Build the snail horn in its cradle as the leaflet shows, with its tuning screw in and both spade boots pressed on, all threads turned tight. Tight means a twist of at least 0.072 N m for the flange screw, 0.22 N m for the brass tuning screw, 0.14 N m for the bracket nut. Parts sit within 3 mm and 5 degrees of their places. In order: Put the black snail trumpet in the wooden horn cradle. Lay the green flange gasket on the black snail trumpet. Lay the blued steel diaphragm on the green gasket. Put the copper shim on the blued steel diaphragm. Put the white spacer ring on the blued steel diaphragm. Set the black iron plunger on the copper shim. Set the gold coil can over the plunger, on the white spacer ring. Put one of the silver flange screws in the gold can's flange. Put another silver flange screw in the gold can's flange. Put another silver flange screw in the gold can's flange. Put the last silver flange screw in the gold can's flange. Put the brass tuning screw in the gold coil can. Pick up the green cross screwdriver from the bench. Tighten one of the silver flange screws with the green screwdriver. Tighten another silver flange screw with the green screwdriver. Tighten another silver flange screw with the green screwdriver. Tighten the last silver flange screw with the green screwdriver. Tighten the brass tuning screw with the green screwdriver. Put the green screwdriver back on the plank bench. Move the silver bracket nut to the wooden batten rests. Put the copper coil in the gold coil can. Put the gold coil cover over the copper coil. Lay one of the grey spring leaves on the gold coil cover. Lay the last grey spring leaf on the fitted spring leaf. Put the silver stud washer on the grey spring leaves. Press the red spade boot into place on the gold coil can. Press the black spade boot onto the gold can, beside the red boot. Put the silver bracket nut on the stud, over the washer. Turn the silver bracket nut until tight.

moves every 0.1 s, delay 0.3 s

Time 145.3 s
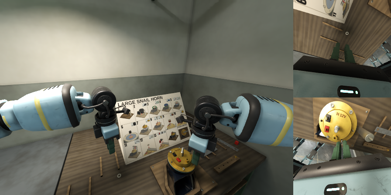C520 R545593321500600500560500580008e610539280 L463585329500600500557500418017e400535285

R500503500
R500503500
R500504500
R500505500
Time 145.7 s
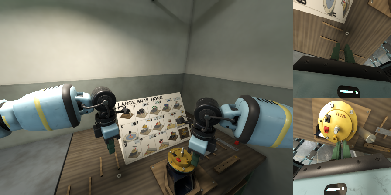C520 R544594322499600500560501580008e610540280 L463585329500600500557500418017e400535285

R500506500
R500506500
R500504500
R500500500
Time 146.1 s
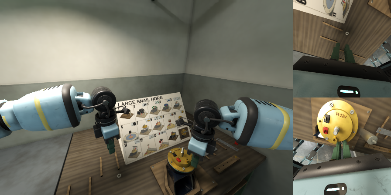C520 R544596321500600500560500580008e610541281 L463585329500600500557500418017e400535285

hold
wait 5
R500499500500500500508
hold
hold
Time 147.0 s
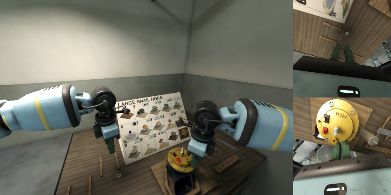C520 R544597321500600500560500580008e610541281 L463585329500600500557500418017e400535285

hold
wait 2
R500492500
R503484501500500500505
R519480507
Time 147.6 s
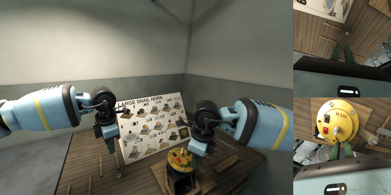C520 R544596321500600500560500580016e610541281 L463585329500600500557500418017e400535285

R537481513
R549486517
R554494519
R556499520500499499500e517503485
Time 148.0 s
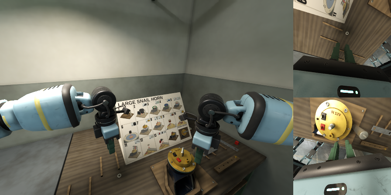C520 R550590324500600500560500580021e612539279 L463585329501600500557500418017e400535285

R557502521e514503487
R557505521e512504488
R556509520e509505491
R554512519
